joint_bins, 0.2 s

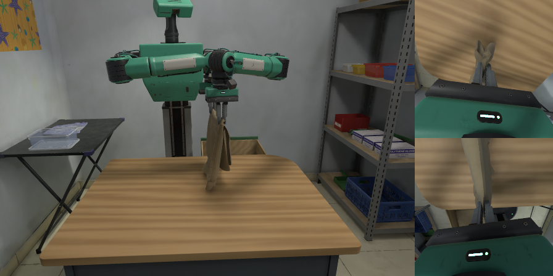R joints 91 -6 -86 90 -95 94 -89, 470 182 1069, 9 1 -100, 9 -100 0, 7. L joints 89 35 -82 85 88 -97 -126, 669 198 1077, 0 0 -100, 8 -100 0, 7. Torso joints 686. Base. Camera 1657 87 1347, -95 6 -32, 6 100 -2

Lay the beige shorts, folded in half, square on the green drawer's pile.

128 128 128 128 128 128 128 13 128 128 128 128 128 128 128 17 128 128 128 128
